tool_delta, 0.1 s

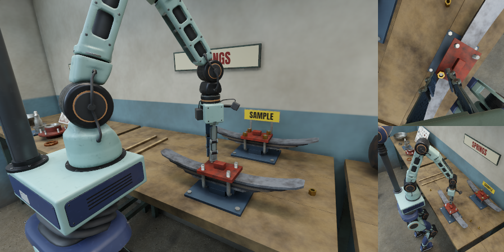R 63 301 648, -1 100 0, 17 0 -99, 30. Base. Camera 431, -2 29 96, 100 6 0

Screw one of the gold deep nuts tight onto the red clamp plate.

R500500500500500500500 B500500500
